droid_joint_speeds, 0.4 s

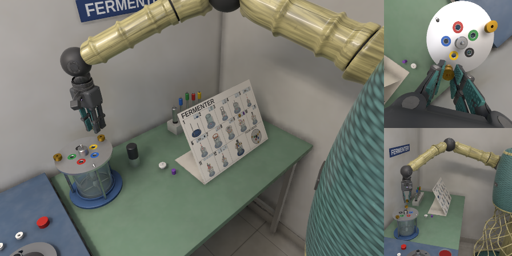R joints 108 12 52 69 -60 -66 -55, 907 -4 267, 1 -1 -100, 98 18 1, 22. Torso joints 750. Base. Camera 208 408 784, 46 -66 -59, -83 -56 -2

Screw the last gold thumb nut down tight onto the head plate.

[-0.04, 0.02, 0.20, 0.17, -0.19, -0.06, -1.24, 1.00, 0.000, 0.000, 0.000, 0.000]
